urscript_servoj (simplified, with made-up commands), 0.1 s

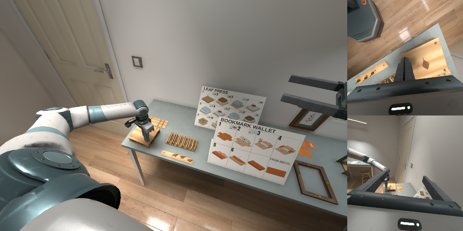R joints 47 16 -7 97 -83 83 -38, 659 -60 574, 11 99 -10, 99 -11 0, 128. L joints 30 64 -51 98 64 -76 18, 497 486 89, 0 0 -100, 18 98 0, 2. Torso joints 904. Base. Camera 125 46 833, 60 39 -70, 54 -84 0
right: servoj([0.8172, 0.2836, -0.1152, 1.6863, -1.4449, 1.4401, -0.6573])
right: rq_move(0)
left: servoj([0.5201, 1.1093, -0.8911, 1.7025, 1.1165, -1.3291, 0.3171])
left: rq_move(251)
set_torso([0.904])
set_base([0.000, 0.000, 0.0000])

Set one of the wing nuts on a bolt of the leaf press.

left: servoj([0.5191, 1.1072, -0.8915, 1.6976, 1.1169, -1.3264, 0.3130])
left: rq_move(254)
set_base([0.000, 0.000, 0.0002])
